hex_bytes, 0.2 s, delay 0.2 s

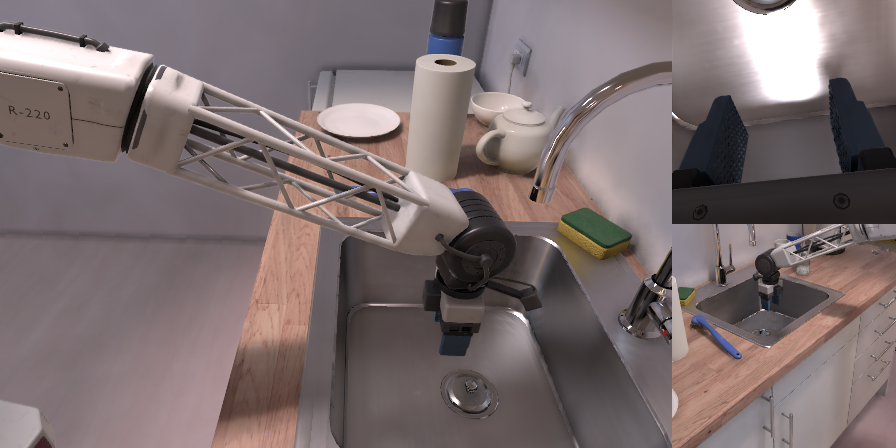R 180 556 484, 0 100 0, -5 0 -100, 57. Camera 1556, 0 59 81, 100 0 0

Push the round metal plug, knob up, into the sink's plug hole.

7D780476980080080064F
